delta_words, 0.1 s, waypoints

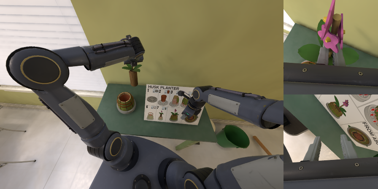R 270 553 259, -2 100 1, 66 1 75, 40. L -66 373 551, -17 75 64, 97 0 25, 7. Base. Camera 736, 0 80 61, 100 0 0

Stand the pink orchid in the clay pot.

R right 0 L left 16 near 24 tipaway 1 ccw 16 tipleft 1 close 3 B500501500
